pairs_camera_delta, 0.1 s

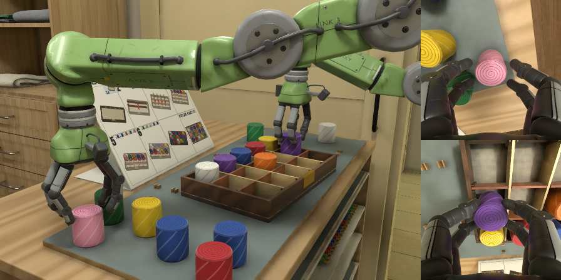R 217 -9 1085, -1 96 28, -60 22 -77, 30, tips 19 -23 145, 18 24 146, -18 27 146, -18 -26 146. L -217 118 714, 1 96 27, -79 17 -59, 56, tips 19 36 147, 18 -36 146, -18 -36 146, -18 36 146. Base. Camera 386, 0 -96 -27

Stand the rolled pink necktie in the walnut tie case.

R: position x=+0 y=+18 z=+5 rotation rx=-0.1 ry=+0.0 rz=+0.2 grip=-15 thumb thumb_x=-1 thumb_y=+27 thumb_z=-12 index index_x=+2 index_y=-39 index_z=-20 middle middle_x=+2 middle_y=-42 middle_z=-20 ring ring_x=+2 ring_y=+43 ring_z=-22 | L: position x=+0 y=+9 z=+2 rotation rx=-0.2 ry=-0.1 rz=+0.1 grip=+1 thumb thumb_x=+0 thumb_y=+0 thumb_z=+0 index index_x=+0 index_y=+0 index_z=+0 middle middle_x=+0 middle_y=+0 middle_z=+0 ring ring_x=+0 ring_y=+0 ring_z=+0 | base forward=+0 left=+0 turn_left=+0.0
